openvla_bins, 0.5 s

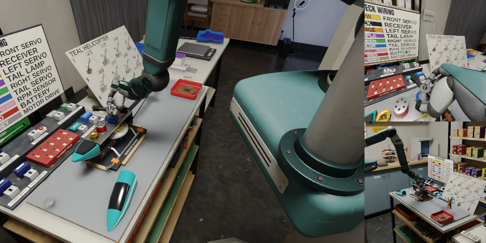R -242 -32 721, -56 76 34, -39 -59 71, 10, tips 18 29 106, 18 64 108, 6 45 63. Base. Camera 604, 5 -78 -63

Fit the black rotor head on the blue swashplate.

129 118 119 129 128 126 37 127 122 130 127 138 132 128 128 128 128 128 128
